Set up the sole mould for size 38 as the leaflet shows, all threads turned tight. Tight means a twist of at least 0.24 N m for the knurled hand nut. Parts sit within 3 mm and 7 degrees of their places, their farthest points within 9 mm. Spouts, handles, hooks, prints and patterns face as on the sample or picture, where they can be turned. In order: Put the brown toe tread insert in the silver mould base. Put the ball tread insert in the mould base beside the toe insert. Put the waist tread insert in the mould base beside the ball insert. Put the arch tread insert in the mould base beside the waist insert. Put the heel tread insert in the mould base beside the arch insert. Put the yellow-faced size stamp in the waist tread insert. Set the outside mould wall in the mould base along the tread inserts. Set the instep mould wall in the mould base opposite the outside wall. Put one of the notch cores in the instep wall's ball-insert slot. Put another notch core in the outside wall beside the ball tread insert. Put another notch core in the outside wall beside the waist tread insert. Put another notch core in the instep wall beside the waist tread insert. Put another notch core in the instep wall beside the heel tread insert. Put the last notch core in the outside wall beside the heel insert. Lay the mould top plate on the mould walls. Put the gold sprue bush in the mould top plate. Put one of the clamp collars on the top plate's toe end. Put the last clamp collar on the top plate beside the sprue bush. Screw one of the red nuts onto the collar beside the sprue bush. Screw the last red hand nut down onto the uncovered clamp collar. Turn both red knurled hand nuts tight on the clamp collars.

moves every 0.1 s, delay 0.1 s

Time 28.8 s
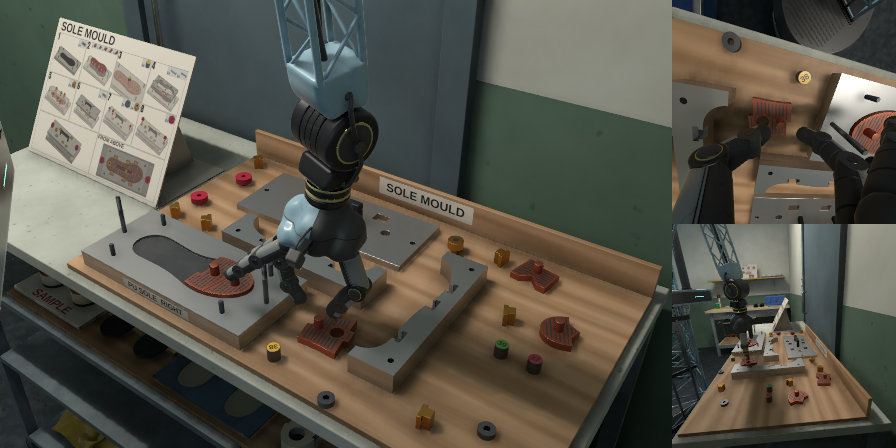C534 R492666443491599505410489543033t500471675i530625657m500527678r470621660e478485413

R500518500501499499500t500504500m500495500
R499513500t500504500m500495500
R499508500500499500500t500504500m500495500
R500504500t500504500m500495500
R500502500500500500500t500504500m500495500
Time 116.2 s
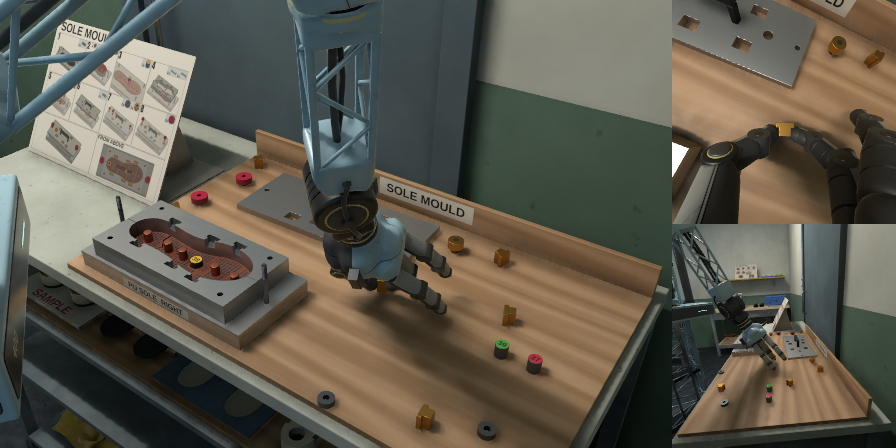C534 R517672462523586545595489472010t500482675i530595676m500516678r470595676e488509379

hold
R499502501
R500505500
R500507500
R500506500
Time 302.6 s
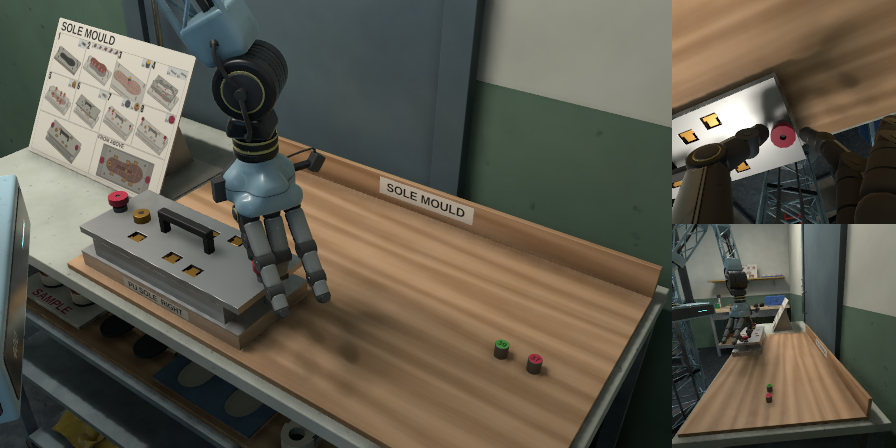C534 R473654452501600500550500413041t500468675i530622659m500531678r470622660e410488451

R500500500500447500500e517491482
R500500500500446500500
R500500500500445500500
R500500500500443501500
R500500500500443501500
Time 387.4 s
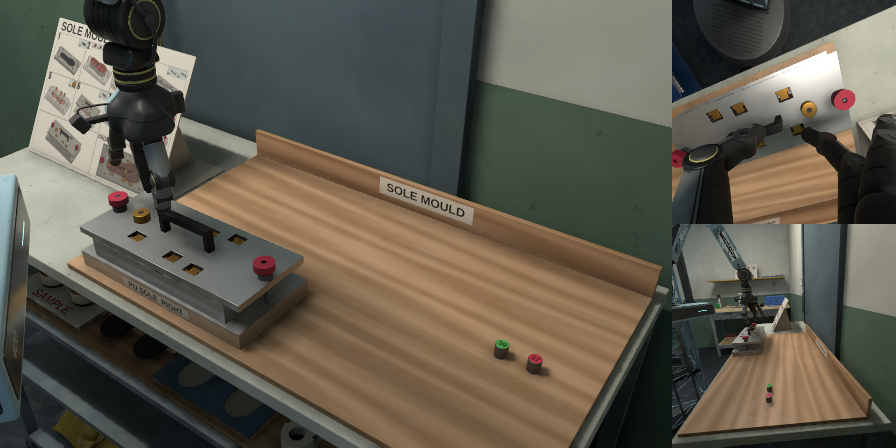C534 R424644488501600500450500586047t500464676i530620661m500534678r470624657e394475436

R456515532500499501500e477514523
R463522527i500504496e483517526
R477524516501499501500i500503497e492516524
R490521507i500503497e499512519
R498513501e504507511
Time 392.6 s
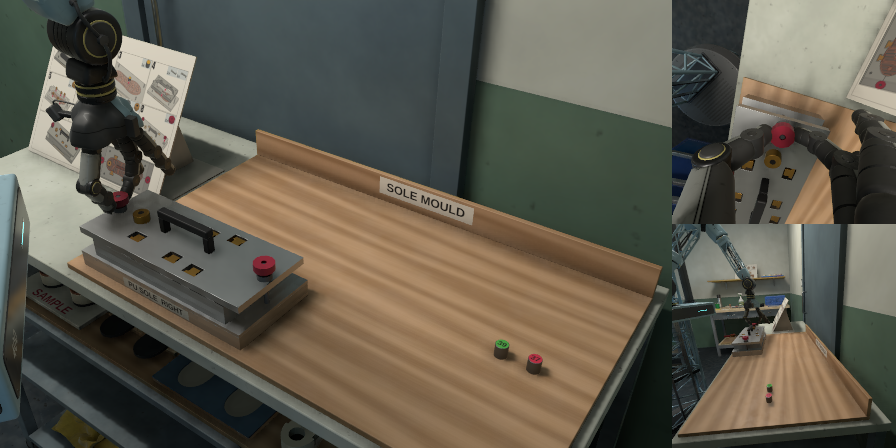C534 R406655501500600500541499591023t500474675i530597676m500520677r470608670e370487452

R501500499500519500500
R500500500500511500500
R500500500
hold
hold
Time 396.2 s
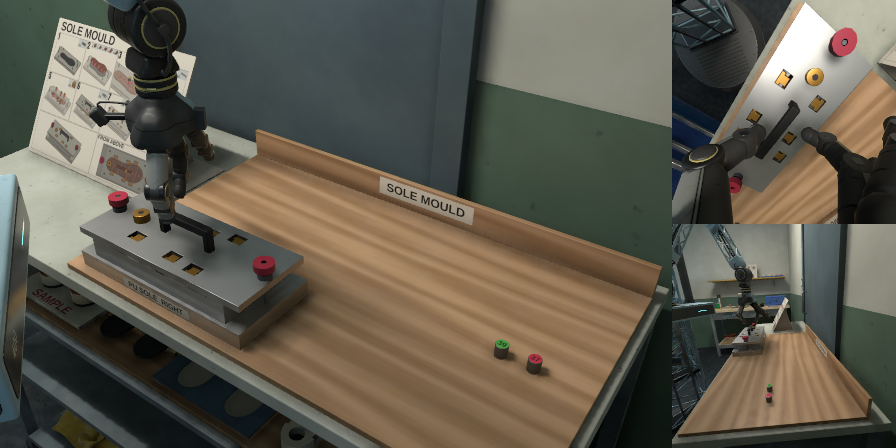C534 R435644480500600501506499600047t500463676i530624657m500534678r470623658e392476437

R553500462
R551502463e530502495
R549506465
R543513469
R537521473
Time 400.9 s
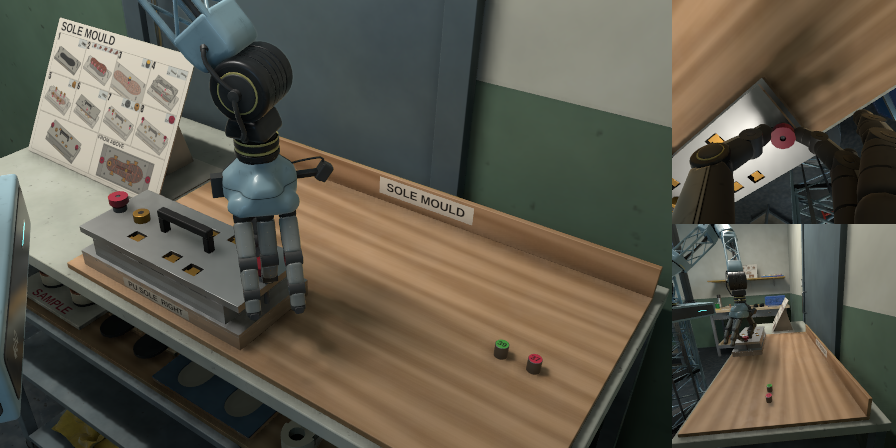C534 R473655452501600500515500401027t500472675i530598675m500522677r470597676e395501469

R497499501500546500500
R497499502501545501500e485517514
R497500502501544500500
R497500502500544500500
R497499503500544500500e487516511
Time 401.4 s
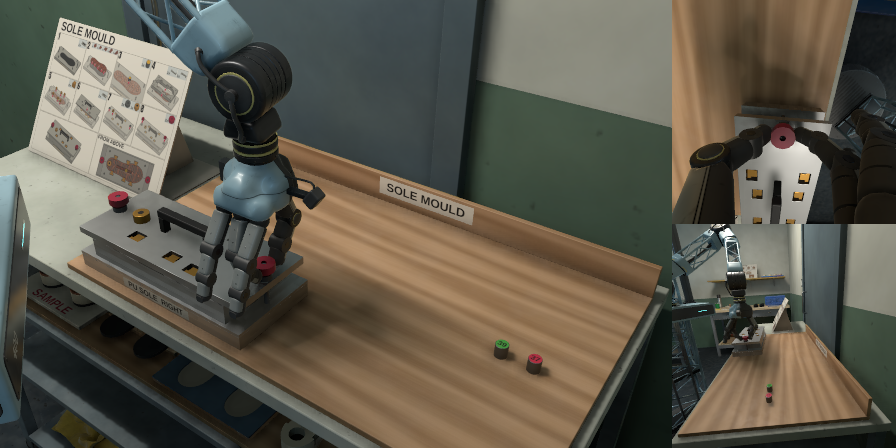C534 R473655452501600500445500417027t500472675i530596676m500522677r470596676e388510476

R498500503501544500500
R498500503501544500500
R499499503501543501500e491514509
R499500503500530501500
R500500503500513500500
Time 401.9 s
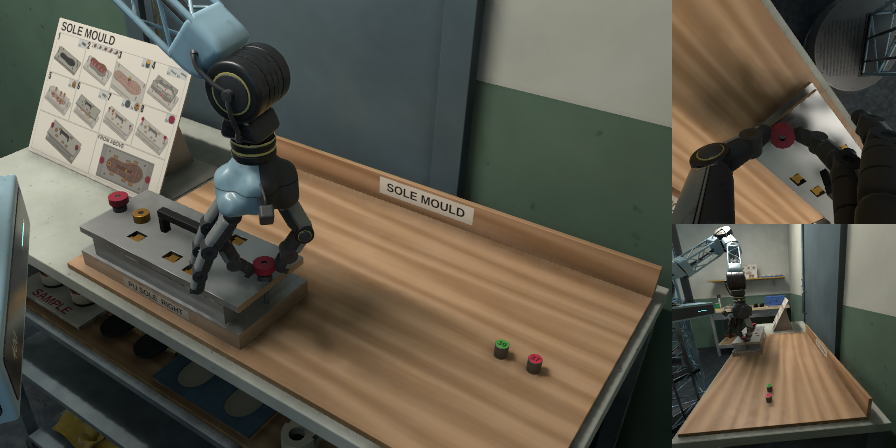C534 R472655452500600500401500488027t500472675i530596676m500522677r470596676e383518481

hold
hold
R500500503500500500500t500517494i500499500m500470487r500499500
Rt500507498m500487496
Rt500499500i500501500m500500501r500501500
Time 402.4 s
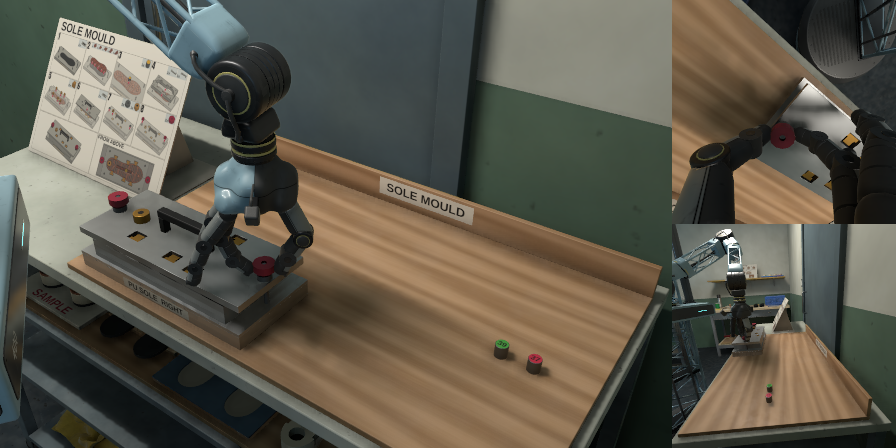C534 R472655452500600500400500500027t500472675i530596676m500522677r470596676e382520482

R500500503500497500500i500501500m500501500r500501500
R500500502500492500500
R499500500500485500500t500499500m500500499
R499500499500473500500t500498500m500501499
R500500499500462500500t500496500m500503500e509487492
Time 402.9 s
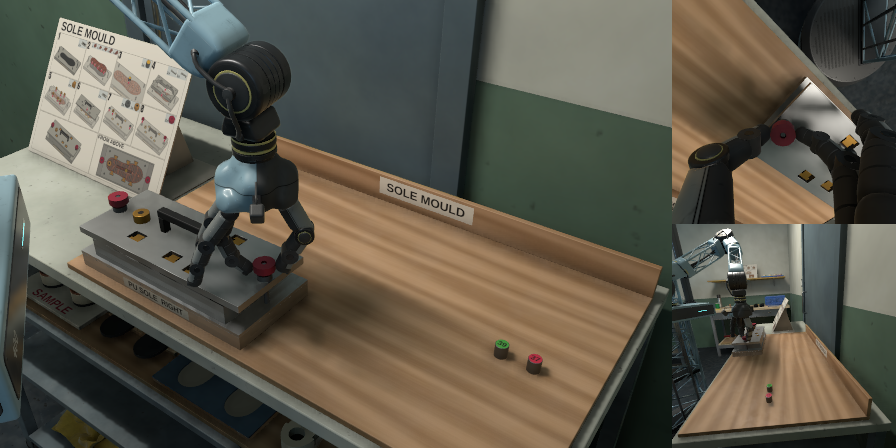C534 R472655453501600500400500491032t500470676i530596676m500525678r470596676e382518481

R500500499500456500500t500496500m500503500
R500500499500455500500t500498500i500512494m500505500r500512493e510485490
R500499499500455500500i500517490r500520488
R500499499500455500500t500501500i500516490r500520487e511485488
R501500499500455500500i500515489r500516489
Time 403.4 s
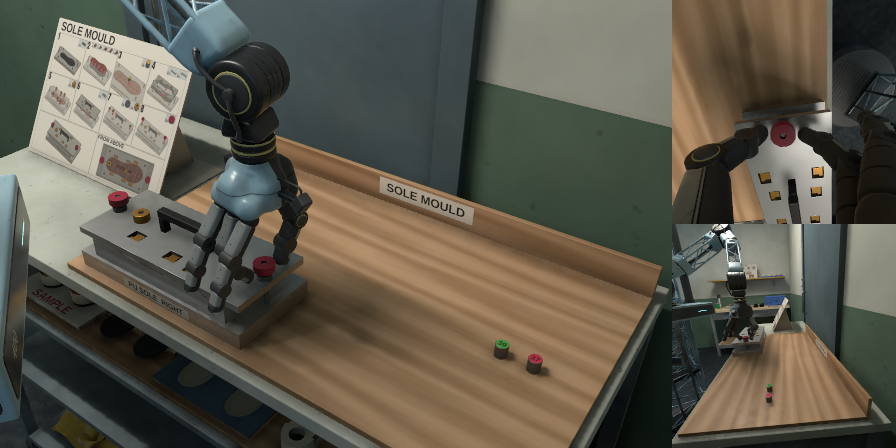C534 R472655453501600500433500426040t500466676i530606671m500530678r470606671e387510476

R500500500500455501500i500513490r500510492e512485488
R501500500500455500500r500507494
R501500500500454500500i500505496e512485487
R500499499500454500500
R500499500500454500500i500501499
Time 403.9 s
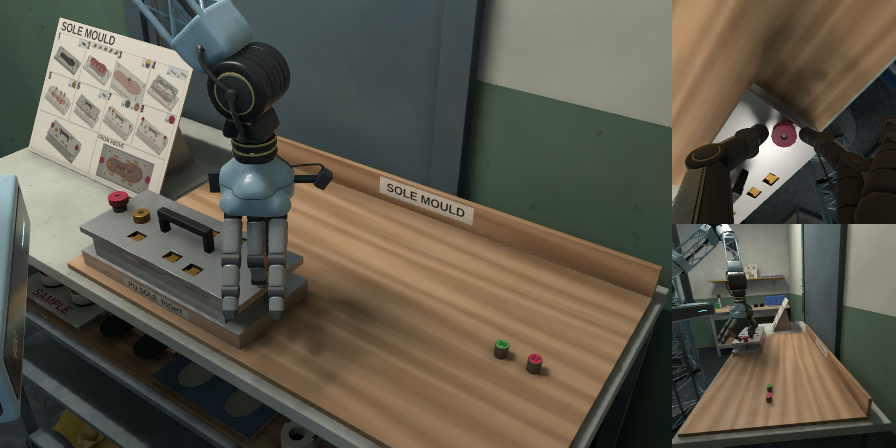C534 R473655453501600500508500400041t500467676i530624658m500531678r470624658e393502470

R500500500500453500500e515484484
R501500500500453500500
R500500500500453500500
R501499500500453500500e517486482
R500499499500452500500
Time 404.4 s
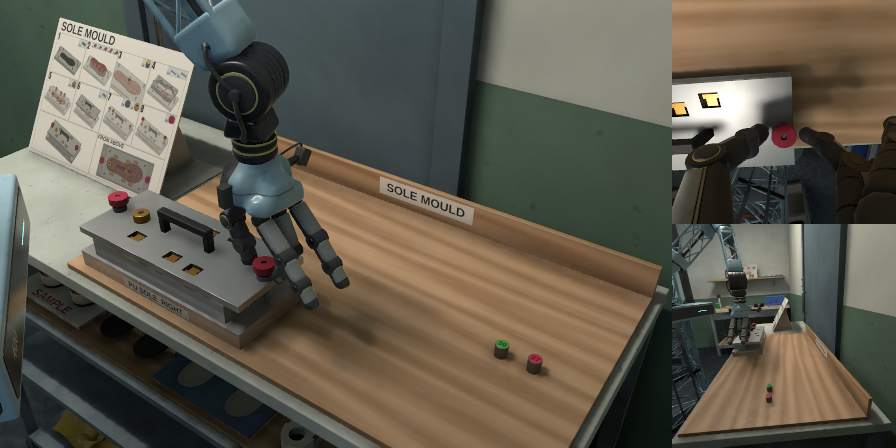C534 R473655453501600500580499439041t500467676i530624657m500531678r470624657e402494461

R500500501500450500500e517488482
R500500501500449501500
R500500500500448501500
R500499500500448500500e519488479
R500499500500447500500
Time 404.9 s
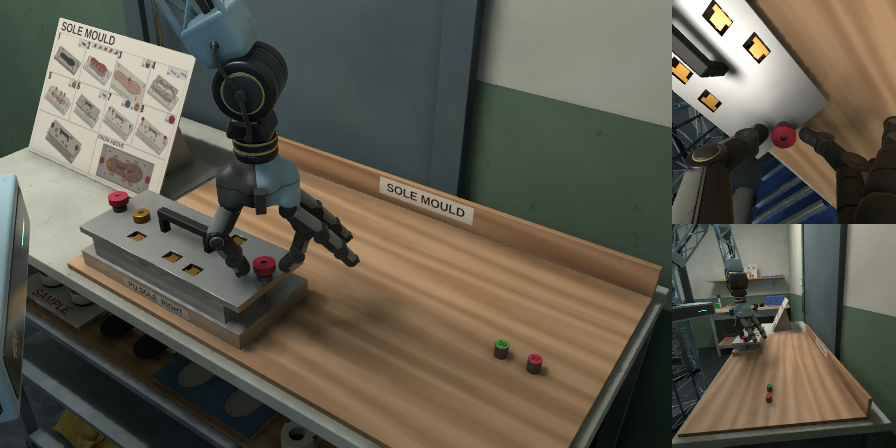C534 R473655453500600500599500515041t500467676i530624657m500531678r470624657e411487451

R499499500500447500500e518491480
R500500500500458500500
R500500500500478500500
R500500500
hold
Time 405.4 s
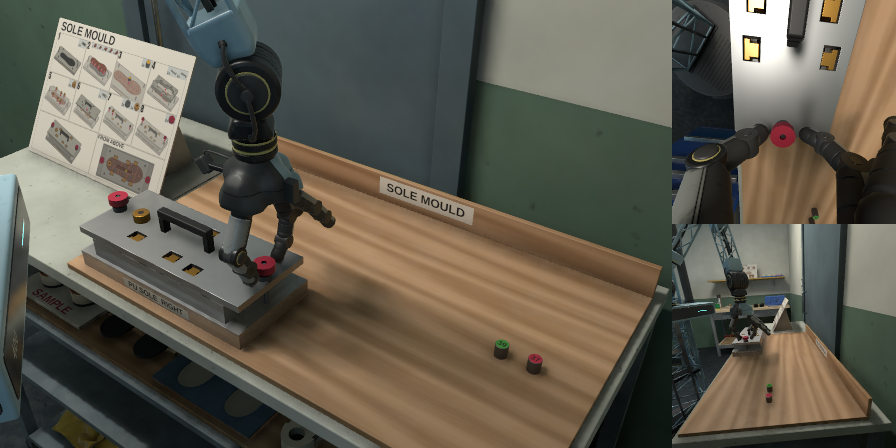C534 R473655453501600500553499585041t500467676i530625657m500531678r470624657e419483443

hold
hold
R500500500500502501500t500501500m500499500
R500500500500503500500t500504500m500496500
R500500500500503500500
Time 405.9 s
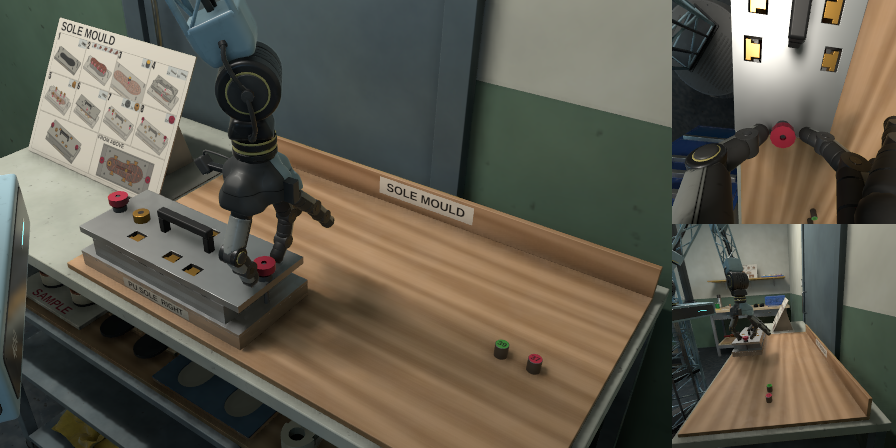C534 R473655453501600500553500585041t500467676i530625657m500531678r470624657e419483443

R500500500500503500500t500504500m500496500
R500500500500505500500t500504500m500496500
R500500500500508500500t500499500m500496500
R500500500500515500500t500499500m500496500e494503506
R500500500500523500500t500504499m500495499
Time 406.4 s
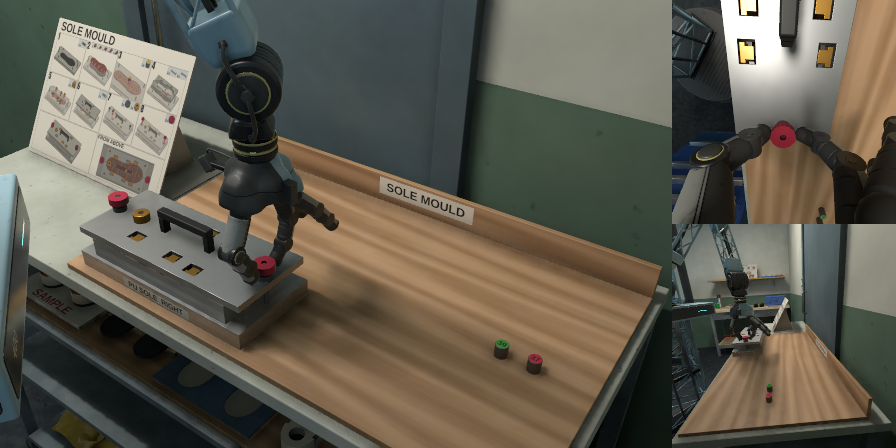C534 R473655453500600500561500580031t500471676i530625657m500525678r470624657e418484443

R500500499500536500500t500514496i500494505m500482493r500495505e487506514
R500499499500547500500t500522492i500493506m500470486r500493506
R500500499500552500500t500523491i500492506m500466484r500493506e480511521
R500499499500551500500t500523491i500492506m500465484r500492506
R500499499500550499500i500492506r500492506e479512520
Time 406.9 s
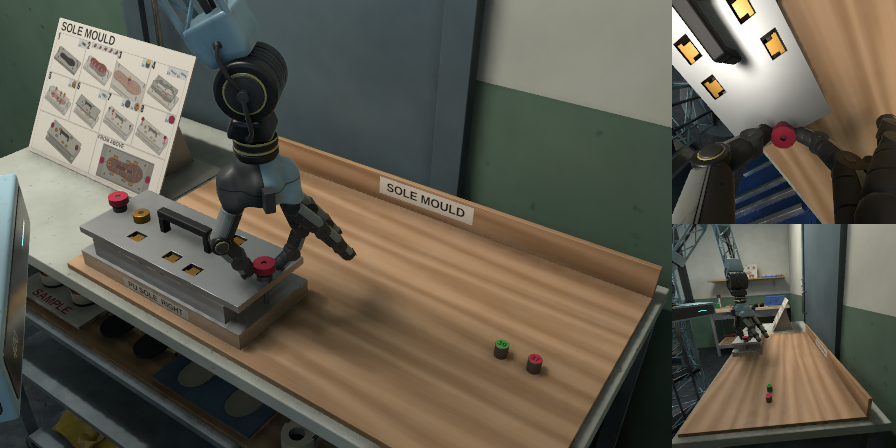C534 R473655453500600500597500525027t500473675i530618662m500523677r470618662e411488451

R500499499500550499500i500492505r500492506
R500499499500549500500i500492505r500492505e480514520
R499499499500549500500i500492505r500492505
R499499499500548500500i500492505
R499499499500548500500i500492505r500494503e483515519
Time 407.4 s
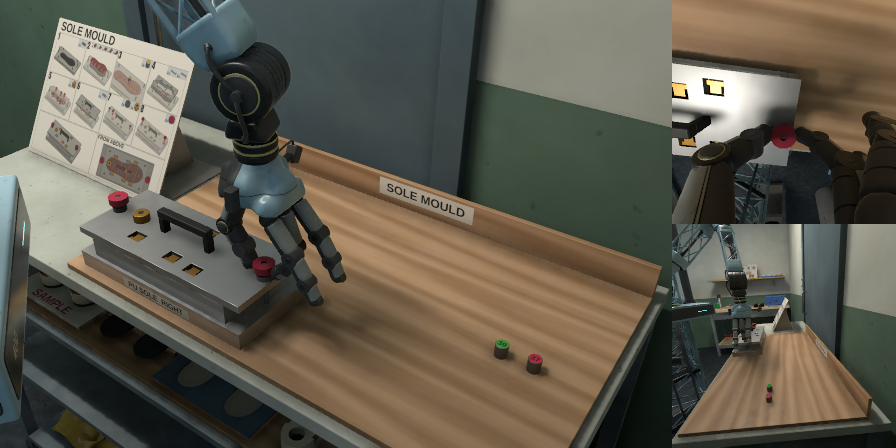C534 R473655453501600500585500448026t500474675i530607670m500523677r470607670e401495461

R499499498500547500500i500493504
R498499499500547500500r500496502e483517518
R498499499500547500500r500495502
R498499499500546500500
R498499499500545500500e486516513
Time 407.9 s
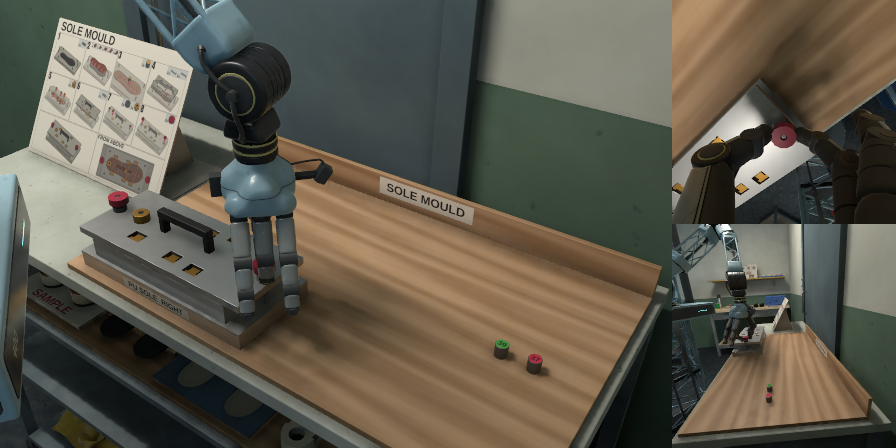C534 R473655453501600500517500401026t500474675i530597676m500523677r470600674e393503470

R498499500500545501500r500498501
R498499500500545501500e487517513
R498499500500545500500
R498499500500545500500e487516511
R498499501500545500500
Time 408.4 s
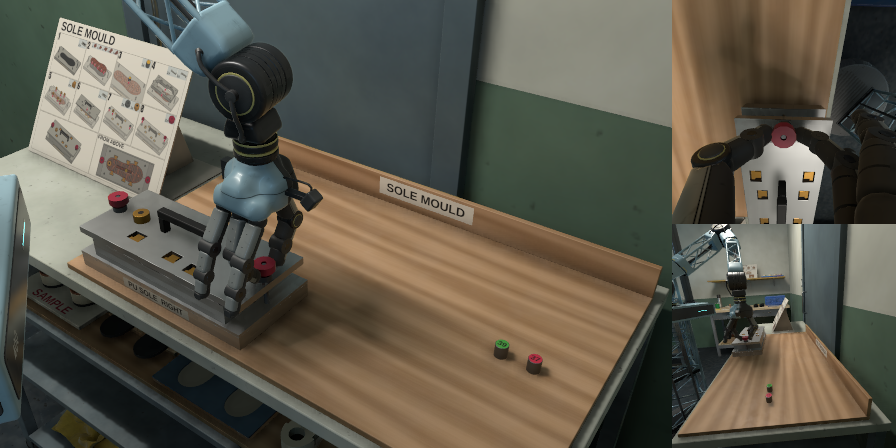C534 R473655452501600500434500425026t500474675i530597676m500523677r470595676e387511477

R498499501500545500500e489515510
R498499501500545500500
R498500501500538500500e492512508
R499499501501522500500
hold
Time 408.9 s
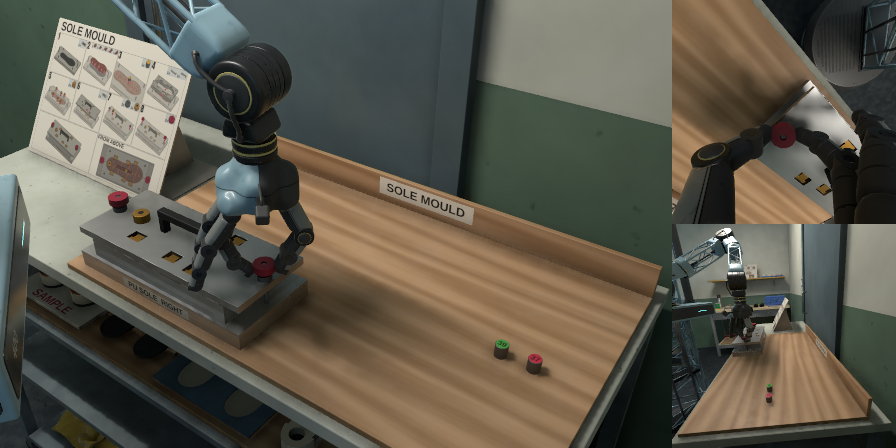C534 R473655452500600499400500493026t500473675i530597676m500523677r470595676e382519482

hold
R499500501500500500500t500519493m500470487
Rt500508498m500487496
Rt500499500m500500501
R499499501500497501500m500501500
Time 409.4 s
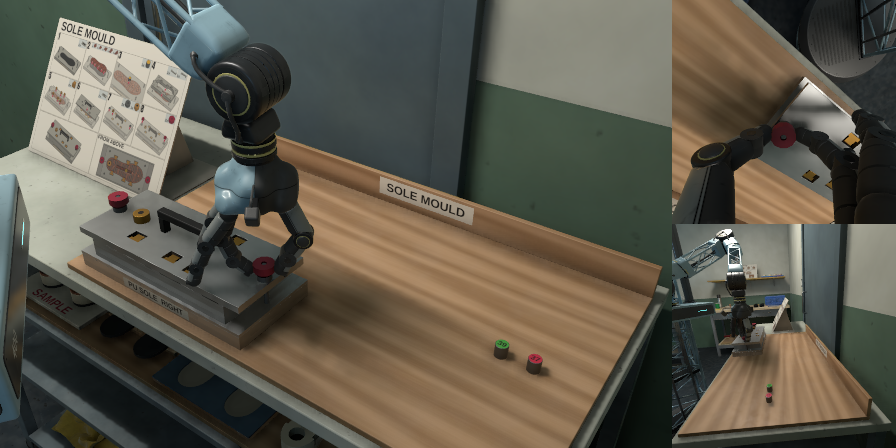C534 R473655452501600500400501501027t500473675i530597676m500523678r470595676e382520482

R499500501500492501500
R499500500500486500500t500500499m500500499
R499500499500474500500t500499499m500502499e502493495
R500500499500462500500t500496500i500507497m500506500r500507497
R500500500500456500500t500495500i500516491r500517491e508487491
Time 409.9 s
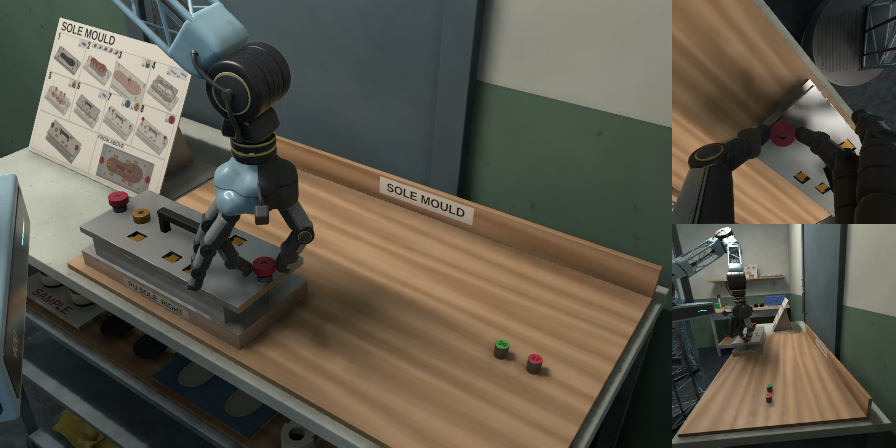C534 R472655453500600500401500487031t500470676i530597676m500525678r470595676e383517481

R500500500500455500500i500515491r500519489
R500500499500456500500t500499500i500510493r500516490e509485490
R501500499500456500500i500508494r500512491
R501499499500456500500i500509493r500508493e510485489
R500499500500455500500i500509492
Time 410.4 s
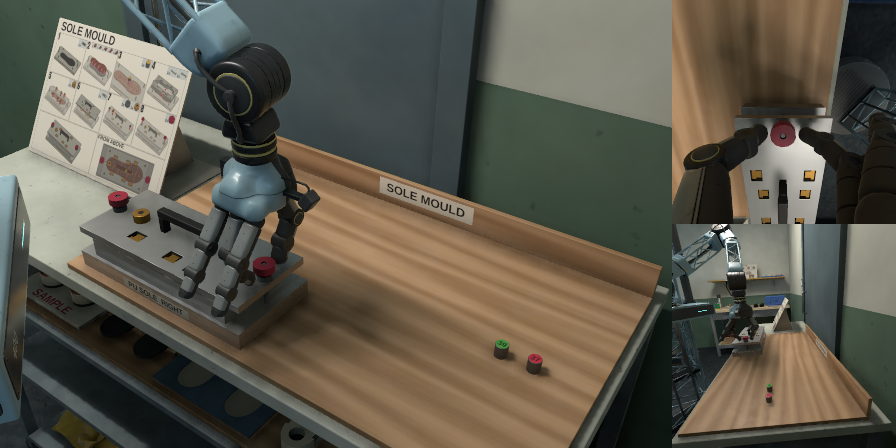C534 R472655452500600500445500417041t500466675i530614666m500530678r470618663e388510476

R500500500500454500500i500507494r500505496e512484488
R501500500500454500500i500504496r500503497
R501499499500454500500i500505496r500505496e513484486
R500499500500454500500r500505496
R500500500500453500500e514485484
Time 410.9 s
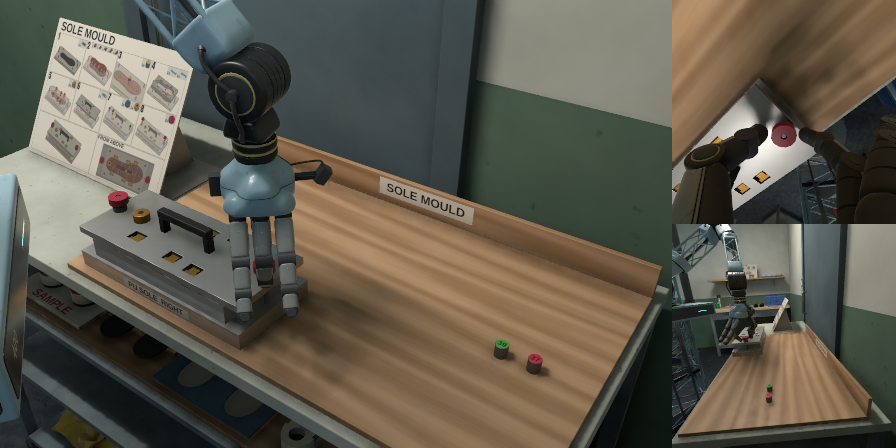C534 R473655452501600500523500403041t500466675i530622659m500530678r470619662e394502469

R501500500500453500500i500501499
R501500500500452500500e516485482
R500499500500452500500
R500499500500452500500e517486482
R500500500500451501500
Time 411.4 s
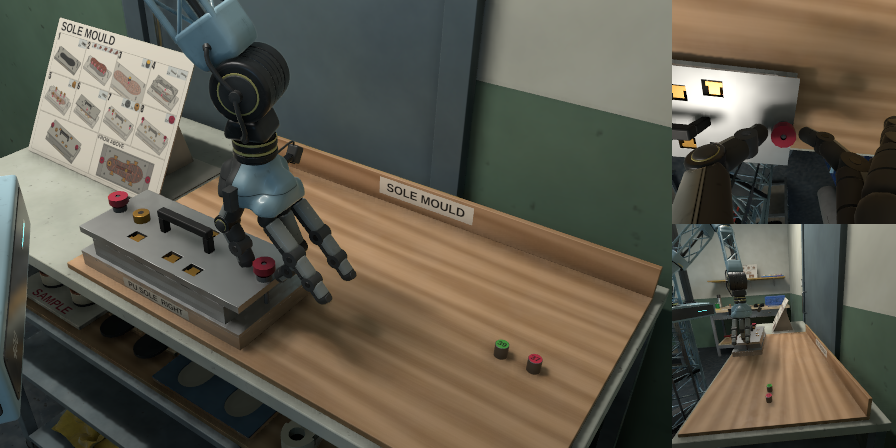C534 R473655453501600500588499453041t500466675i530625657m500530678r470624657e403494460

R500500500500450501500e519488482
R500500500500449500500
R499499500500448500500
R500499500500447500500e519489479
R500500500500447501500
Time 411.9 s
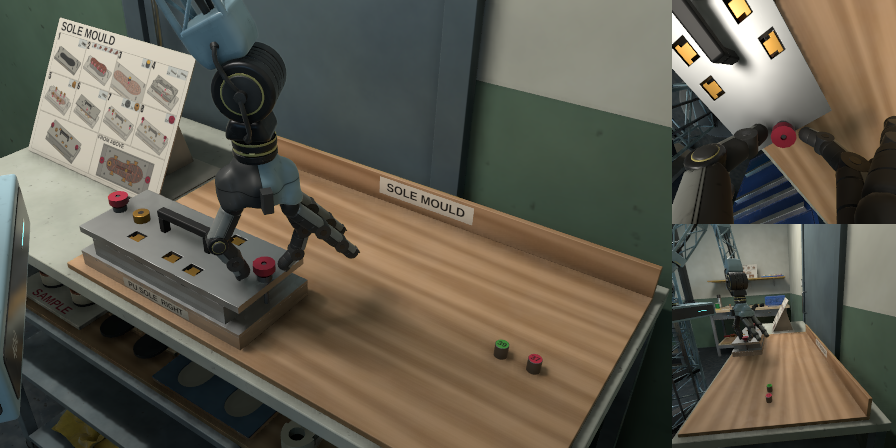C534 R473655453501600500591499541041t500466675i530625657m500530678r470625657e412487450

R500500500500463501500
R500500500501484500500
hold
hold
R500500500500502500500
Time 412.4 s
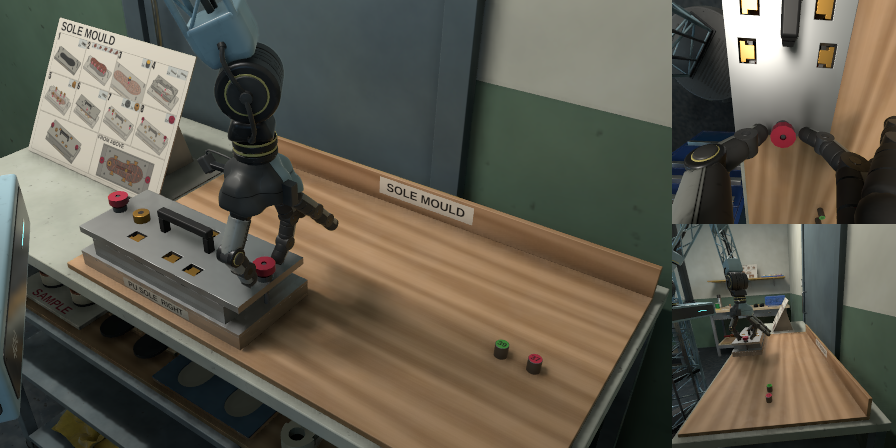C534 R473655453501600500558499581041t500466675i530625657m500530678r470625657e418484443

R500500500500503500500t500504500m500496500
R500500500500503500500e495502505
R500500500500504500500t500504500m500496500e495502505
R500500500500505500500t500504500m500496500e496502504
R500499500500508500500t500504500m500496500e497501503
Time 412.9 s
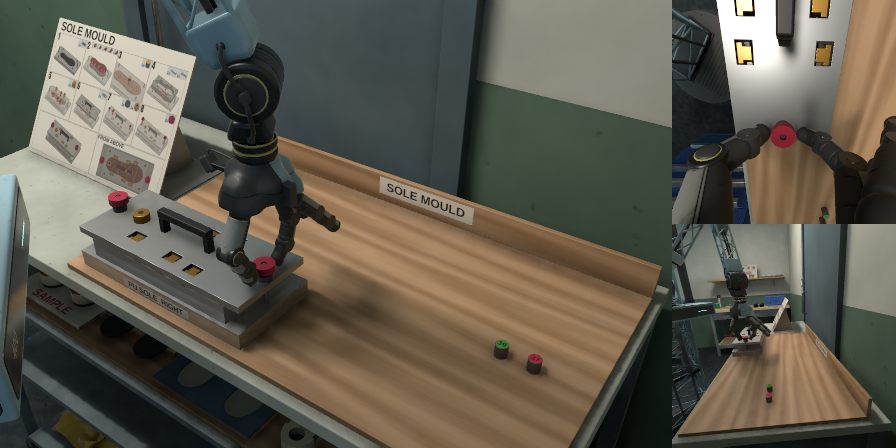C534 R473655453501600501562499578034t500470675i530625657m500527678r470625657e417484445

R500499499500515500500t500499500m500496500
R500500500500523500500t500503499i500499501m500494498r500499501
R500500499500535500500t500513496i500495504m500481493r500496503
R500500499500545500500t500521492i500493506m500469486r500493506e483510519
R500500499500551500500t500522492i500493506m500467485r500493506
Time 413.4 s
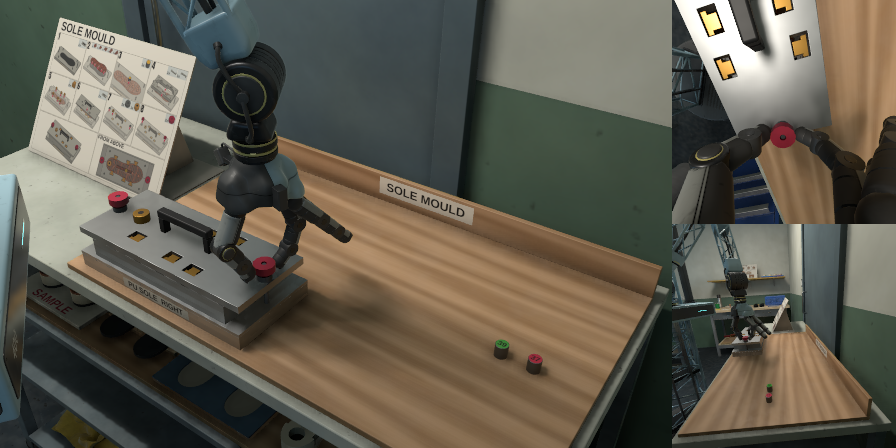C534 R473655453501600501585499553028t500472675i530623658m500523677r470623658e414486448

R500500499500552500500t500522492i500492506m500466485r500492506
R500499499500551500500i500492506r500492506e480514521
R500499499500550500500i500492506r500492506
R499500499500549500500i500492505r500492505
R499500498500549500500i500492505m500466484r500493504e482516519
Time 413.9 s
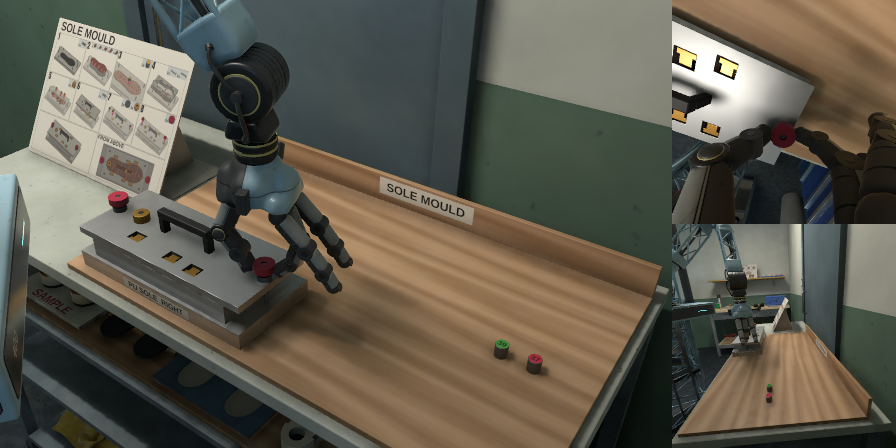C534 R473655453501600500597499474026t500473675i530613667m500523677r470613667e404492459

R499499499500548500500
R499500499500548500500i500494503r500495503e482518519
R499500499500547501500r500494503
R499499499500547501500i500496502e484517517
R499500499500546500500i500496502r500496502
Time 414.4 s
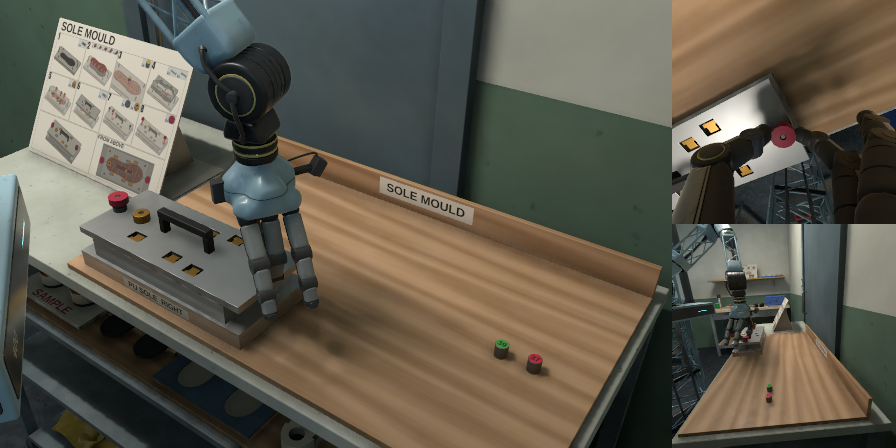C534 R473655452501600500535500407026t500473675i530601674m500523677r470602673e396501468

R498500499500546500500i500496502r500496502
R498500500500546500500e486516514
R499500500500546500500
R498500500500545500500i500498501r500498500e486517513
R499500500500544500500
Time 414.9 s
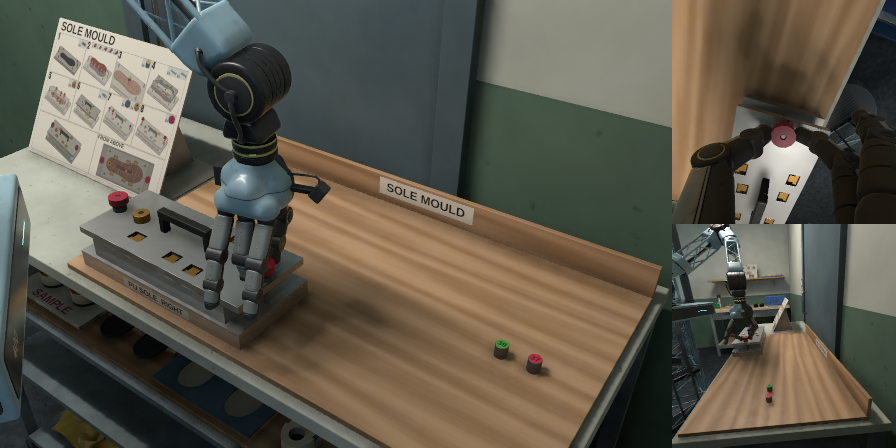C534 R473655452501600500463500407026t500473675i530597676m500523677r470596676e389509475

R499500500500544500500e488516511
R499500501500544500500
R499500501500544500500e490515510
R499500501500538500500
R499500501500522500500
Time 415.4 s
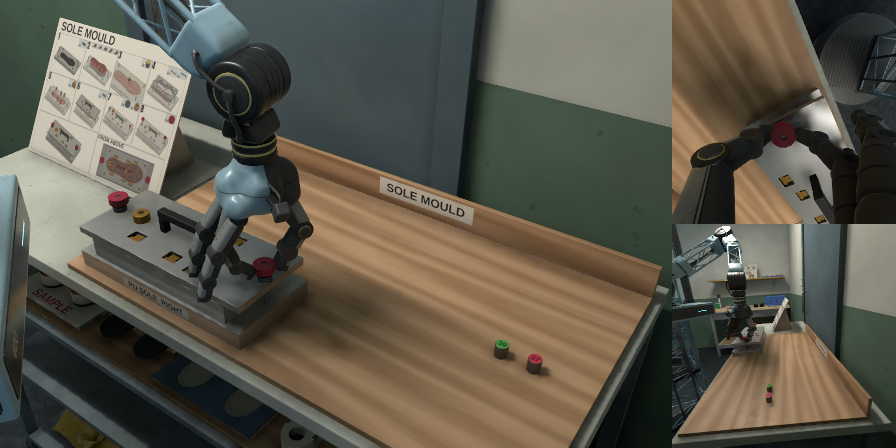C534 R473655452501600500408501461026t500473675i530596676m500523677r470595676e383517481

hold
hold
R499500500500500500500t500519493m500471488
R499500500500501500500t500508498m500487496
R499500500501500500500t500499500m500500501
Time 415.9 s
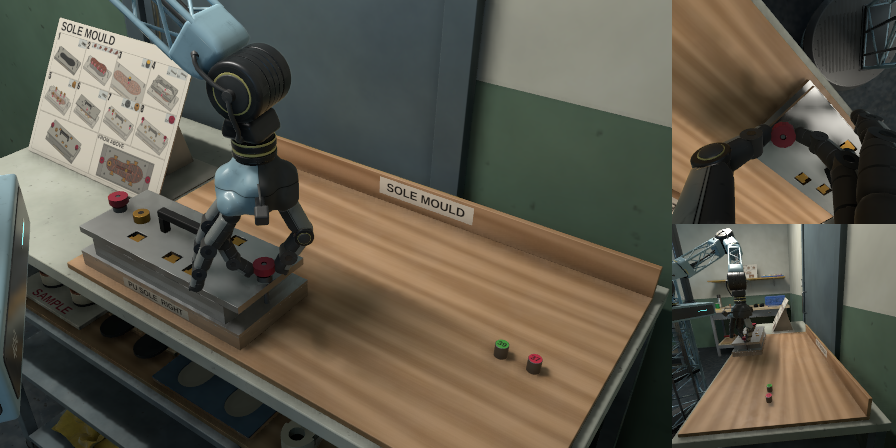C534 R472655452501600500401501488026t500473675i530596676m500523677r470595676e382519482

R500500500500497500500m500501500
R500500500500492500500e500500500
R500500500500487500500t500500499m500501499
R500500500500479500500t500498500i500502499m500502500r500502499
R500500499500475500500t500496500m500505500
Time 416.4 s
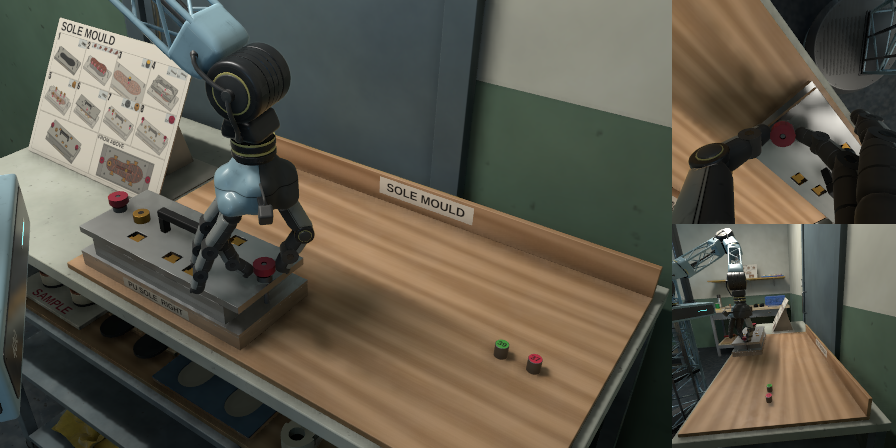C534 R472655453501600500402501479031t500470676i530596676m500525678r470595676e382518482

R500500500500482500500m500504500
Ri500504498r500504498e501500499
Rt500499500i500515491m500502500r500514493
R500500500500500500500i500517490r500516491
Rt500501500i500523484m500499500r500524484
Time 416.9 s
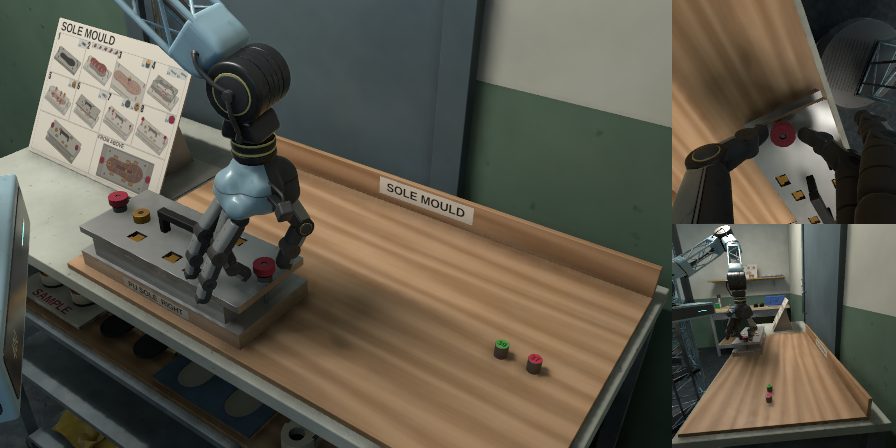C534 R472655453501600500410501456039t500467676i530602673m500529678r470601673e384516480

R500500499500501500500t500504500m500496500
R500499499500503500500
R500499500500503500500t500504500m500496500
R500500500500503500500t500504500m500496500
R500500500500505500500t500499500m500496500
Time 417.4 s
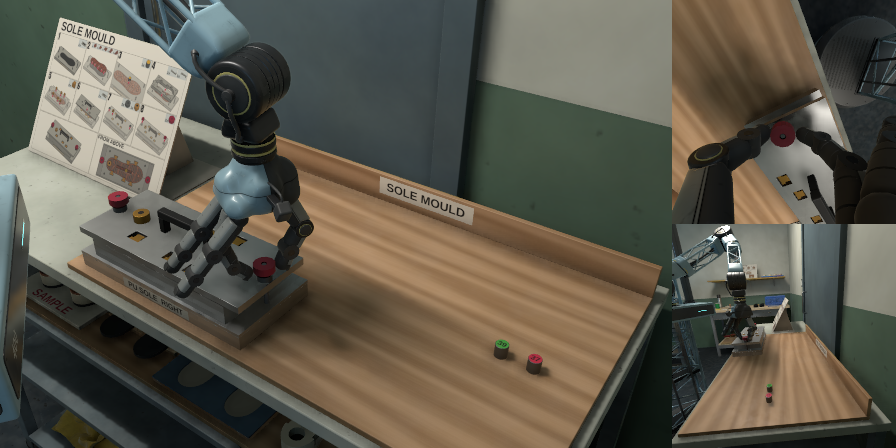C534 R472655452501600500409501458034t500470676i530624658m500526678r470624657e384516480

R500500500500509500500t500503499m500495499
R500500500500517500500t500512496i500497503m500482493r500497503e496507504
R500500500500524500500t500522492i500493506m500470487r500493506
R500500500500518500500t500524491i500491507m500467485r500491508
Ri500492506r500492506
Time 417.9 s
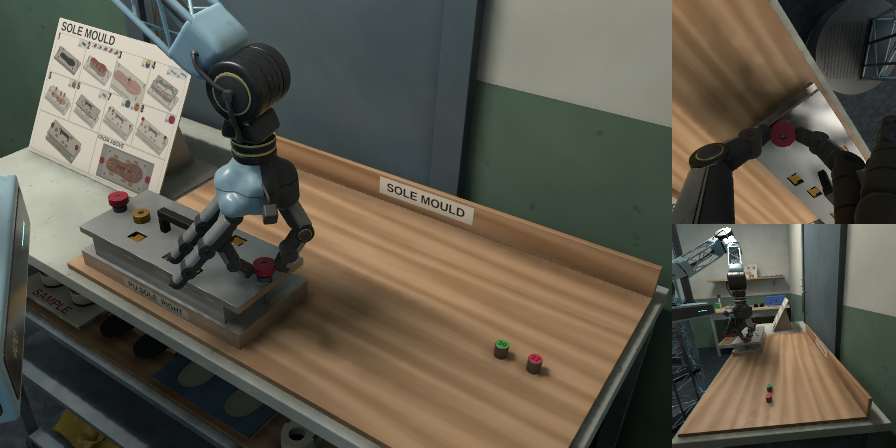C534 R472655453501600500403500476028t500471675i530623659m500523677r470623658e382518481

Ri500492506r500492506
Ri500492505r500494505
R500499499500501500500t500518494i500495503m500475490r500499501
R500500499t500506498i500502499m500491497r500503498
R500500499500502500500t500499500i500506496m500500501r500504497
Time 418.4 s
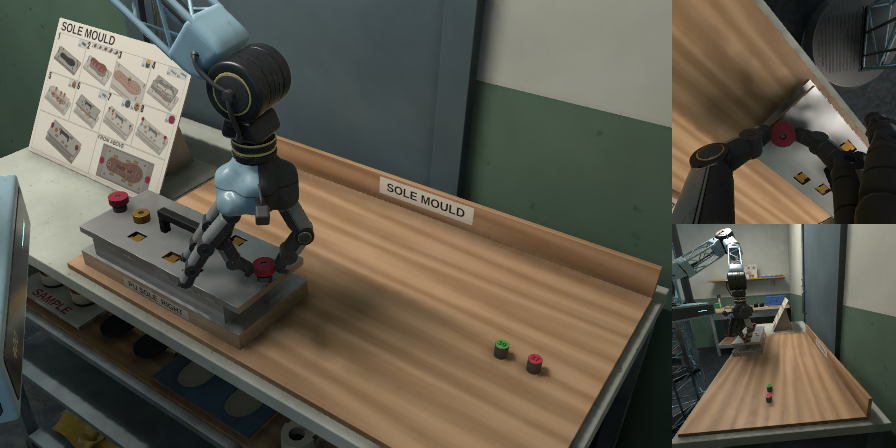C534 R472655453500600500401500487027t500472675i530609669m500522677r470609670e382519482

R500500500500501500500m500501500
R500500500500498500500t500499500
R500500500500493500500m500500499e500499500
R500499499500488500500t500497500m500502500r500503498
R500500499500482500500t500497500m500503500
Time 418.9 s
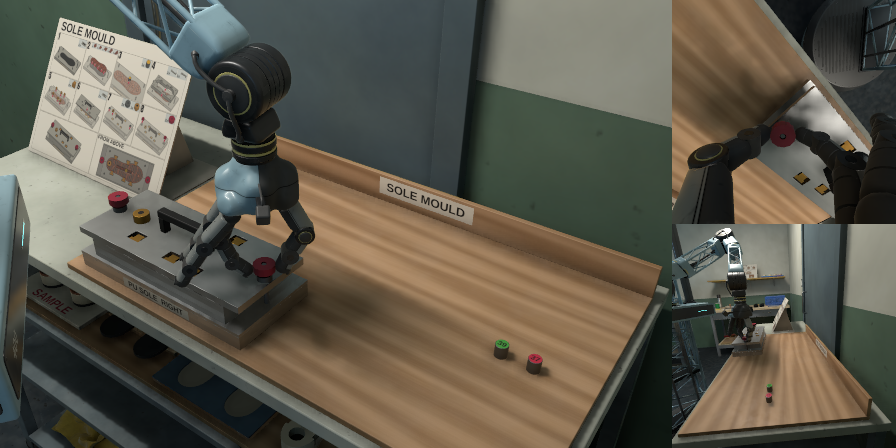C534 R472655453500600500401500484032t500470675i530614665m500525677r470610669e382519482

R500500499501479500500t500497500e504494496
R500500500501485500500t500499500i500503497m500503500r500505496
R500500500500494500500i500507495m500503500r500508494
Ri500508494r500510492
Ri500506495
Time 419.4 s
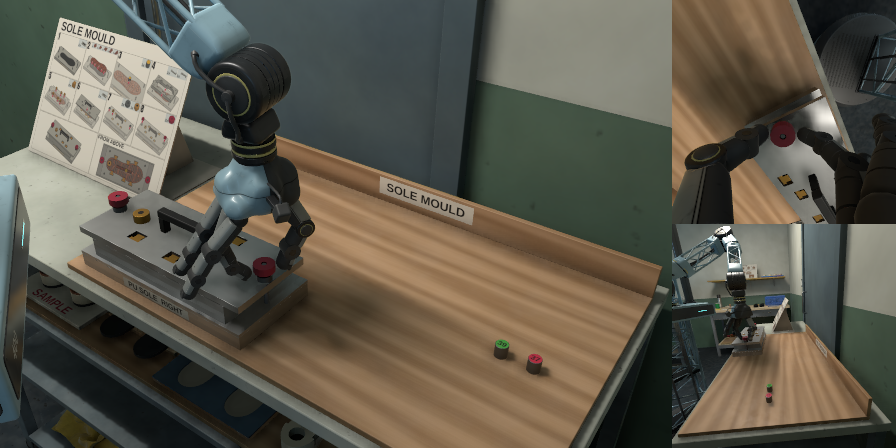C534 R472655453501600500408501460039t500467675i530618663m500529677r470614666e384516480

Ri500503497m500499501r500508493
R500499500500502500500t500504501m500496501r500504496
R500499500500503500500
R500500500500503500500t500504500m500495500
R500500500500503500500t500505500m500494500
